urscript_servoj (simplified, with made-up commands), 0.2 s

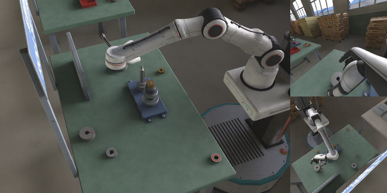R joints 10 51 61 -85 111 139, 679 -341 101, 22 -63 -75, -95 -33 0, 80, tips 21 -3 177, 22 136 178, 9 61 105, -14 57 94, -30 55 84. Torso joints 437. Base. Camera 934 808 1111, -21 -62 -76, -94 34 -2
servoj([0.1763, 0.8824, 1.0733, -1.4891, 1.9435, 2.4222])
rq_move(106)
set_thumb([0.021, -0.003, 0.177])
set_index([0.022, 0.136, 0.178])
set_middle([0.009, 0.061, 0.105])
set_ring([-0.014, 0.057, 0.094])
set_little([-0.030, 0.055, 0.084])
set_torso([0.437])
set_base([0.000, 0.000, 0.0000])

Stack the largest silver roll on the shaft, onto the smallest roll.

servoj([0.1799, 0.9852, 0.9451, -1.5442, 2.0553, 2.4145])
rq_move(105)
set_thumb([0.022, -0.003, 0.177])
set_base([0.000, 0.000, 0.0001])
